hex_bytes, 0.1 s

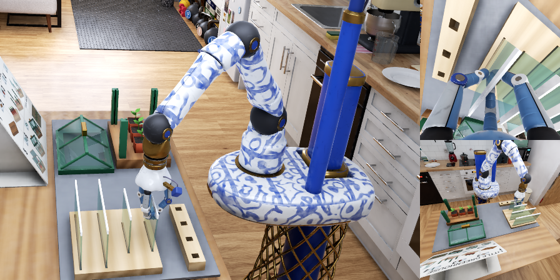R -52 897 1269, 0 100 0, -97 0 -25, 2, tips 0 -11 147, 7 5 145, -5 5 146. Base. Camera 1873, 5 46 88, 99 -12 0

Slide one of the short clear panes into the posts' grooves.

80180176D800800800FFF800800800800800800800800800800800800
